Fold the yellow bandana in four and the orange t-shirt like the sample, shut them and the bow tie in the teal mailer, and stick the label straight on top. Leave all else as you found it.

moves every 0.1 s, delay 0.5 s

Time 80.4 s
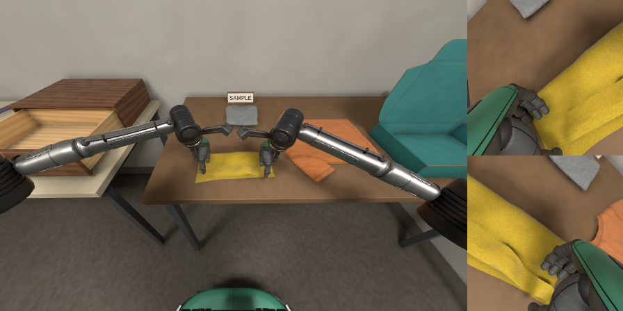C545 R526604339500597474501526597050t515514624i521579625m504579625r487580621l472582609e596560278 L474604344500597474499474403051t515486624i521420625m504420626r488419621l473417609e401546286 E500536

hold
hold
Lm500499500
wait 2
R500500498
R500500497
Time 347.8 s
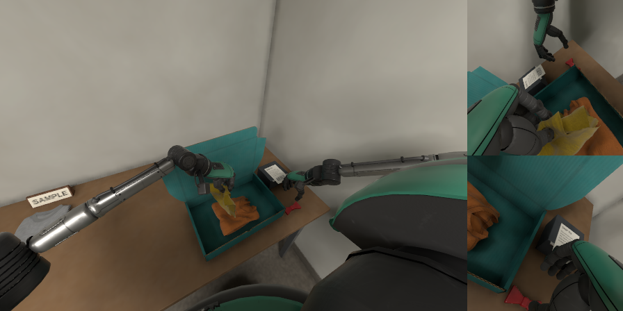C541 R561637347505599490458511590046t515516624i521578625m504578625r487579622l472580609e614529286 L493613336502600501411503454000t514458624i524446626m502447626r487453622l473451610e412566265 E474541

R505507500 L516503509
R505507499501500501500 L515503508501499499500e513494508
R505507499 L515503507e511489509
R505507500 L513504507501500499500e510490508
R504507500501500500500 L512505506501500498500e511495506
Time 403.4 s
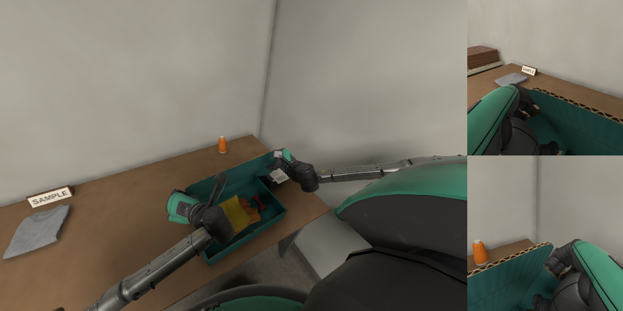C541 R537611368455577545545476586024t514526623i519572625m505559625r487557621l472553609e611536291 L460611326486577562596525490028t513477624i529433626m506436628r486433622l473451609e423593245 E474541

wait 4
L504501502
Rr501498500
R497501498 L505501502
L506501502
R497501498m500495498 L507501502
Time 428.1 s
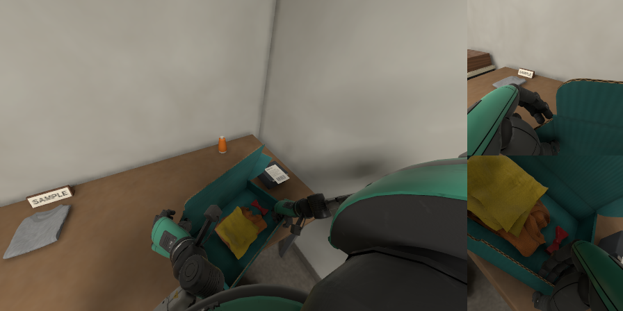C541 R548658326510599490431514571018t515530624i521563625m504563625r488563622l473566610e610542292 L459608307493575566594526479031t515476625i523431625m506430625r490460566l478461560e422602218 E474541

Rt500504500i500494500m500501500
Rt500504500m500502500
Rt500504498i500497498m500498499r500498499l500496499
Rt501512495i499494496m501494498r500497498
Rt502520492i499490495m501492497r500496498
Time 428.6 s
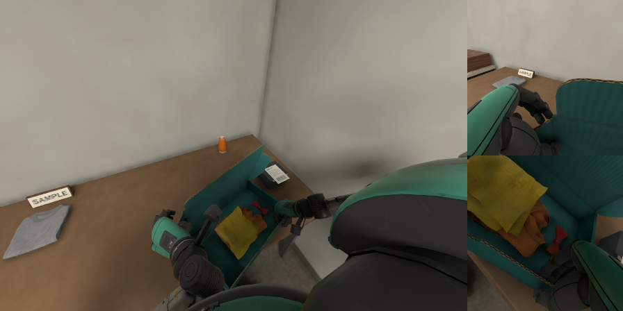C541 R548658326510599490431514571005t515536624i521556626m504556626r488556622l472557610e610542292 L459608307493575566594526479031t515476624i523431625m506430625r490460566l478461560e422602218 E474541

Rt502521492l501499500
Rt502520492r501497499
hold
Ri499490496
hold
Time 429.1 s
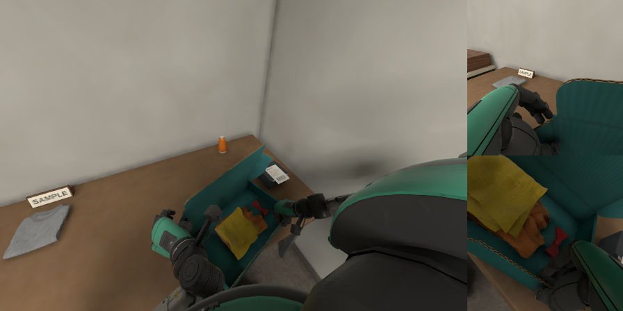C541 R548658326510599490431514571000t515538624i521552625m504553625r487552622l472551609e610542292 L459608307493575566594526479031t515477624i523431625m506430625r490460566l478461560e422602218 E474541

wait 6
Lt501498500
hold
hold
L500496499
L501492497t500498500r501500500e507503496
L501490496e510504493
L502492495e510504493
L502494494499498499500t499501500e511504495
L503498493497496498500e515505495
L503499493497496498500e517505494
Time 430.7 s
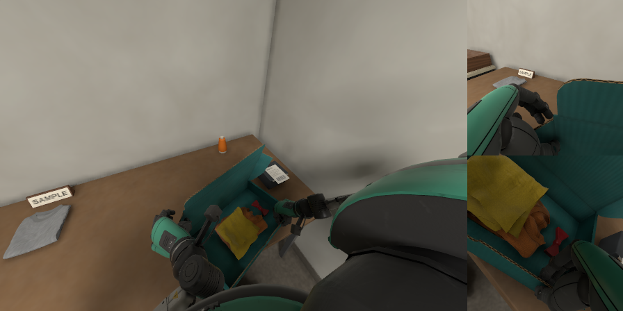C541 R548658326510599490430514570000t515539624i520552625m504553625r488552622l472550609e610542292 L459608307493575566594526479031t516476624i523431625m506430625r490459566l478461560e422602218 E474541

L503500493497496498500e517504493
L503501492497496498500e516504493
L502502493497496499500e515503493
L502502494498497499500e514502492
Ri500491496l500498499 L502502495499497499500e512502492
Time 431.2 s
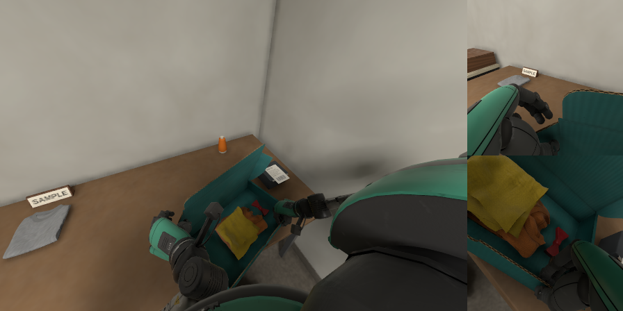C541 R548658326510599490430514570000t515539624i520552625m504553625r488552622l472550609e611542292 L460605304493577564595524482030t515476624i523431625m506430625r491459566l478461560e428604215 E474541

Le508501495
hold
hold
hold
hold
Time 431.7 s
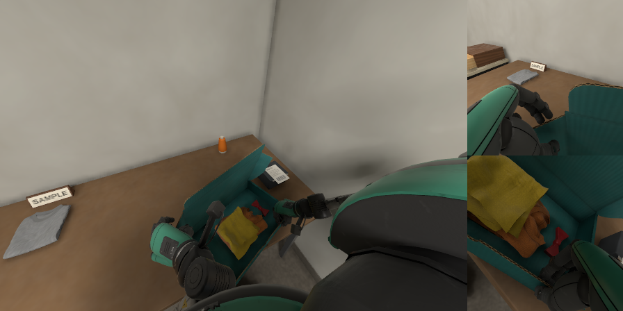C541 R548658326510599490430514570000t515539624i520552625m504553625r488552622l472550609e610542292 L461606301491580560597521487031t515476624i523431625m506430625r491459566l478461560e436606211 E474541

Lt500495500i500505500m500505500
hold
Lt500495500i500505500
Lt500495500i500506500m500505500
Lt500496500i500505500
Lt500496500i500506500m500505500
Lt500495500i500506500m500505500
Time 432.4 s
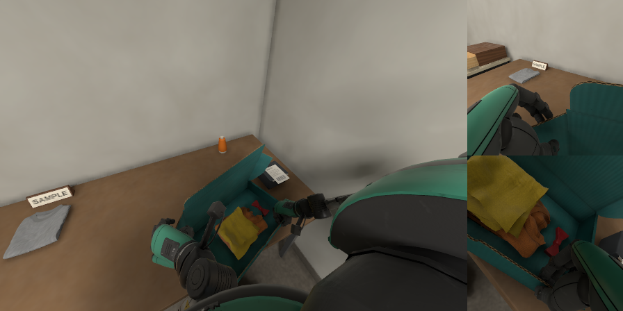C541 R548658326510599490430514570000t515539624i521552625m504552625r488552622l472550609e610542292 L461606300491580559597521488026t515474625i524433626m506432625r491459566l478461560e438606210 E474541

Lt500495500i500506500m500505500
Lt500495500i500506500m500505500
Lt500495500i500506500m500505500
Lt500495500m500505500
Lt500495500i500503499m500500499
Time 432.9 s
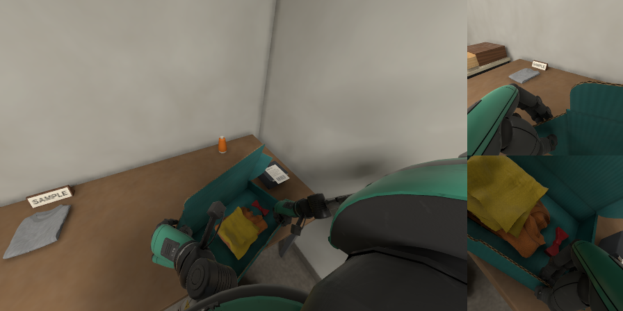C541 R548658326510599490430514570000t515539624i521552625m504552625r488552622l472550609e610542292 L461606300491580559597521488012t515467625i524441626m506439625r491459566l478461560e438606210 E474541

Lt501493498i499505498m500503498
Lt502483493i497510496m499508496r499500497l501499498
Lt503473487i496513494m499513494
Lt504470485i496513494l501499497
Ri500492497l502499500 Lr500500497l501500497
